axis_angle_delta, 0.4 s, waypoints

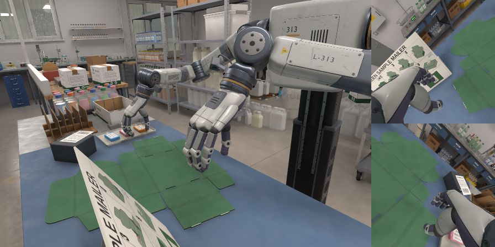R 458 -507 78, -14 3 -99, 97 -19 -14, 56, tips 15 15 125, 21 85 126, 4 88 125, -12 89 122, -28 90 109. L 602 4 197, -8 3 -100, -96 28 9, 56, tips 16 -15 125, 21 -84 126, 4 -88 125, -12 -89 122, -28 -91 108. Base. Camera 933 279 428, -64 -68 -35, -71 70 -5

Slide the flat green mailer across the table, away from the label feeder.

right position: 0.7 -0.2 -1.2; rotation: -0.77 -0.64 0.02 0.5; gripper: 6.8; thumb: 0.0 -1.0 0.0; index: 0.0 0.3 0.0; middle: 0.0 0.0 0.0; ring: 0.0 0.1 0.0; little: 0.0 0.0 0.0
left position: 0.7 -6.9 -7.9; rotation: 0.07 0.25 -0.97 7.5; gripper: 6.7; thumb: 0.0 1.0 0.0; index: 0.0 -0.3 0.0; middle: 0.0 0.0 0.0; ring: 0.0 -0.1 0.0; little: 0.0 0.0 0.0
base: 0.0 -0.1 0.0
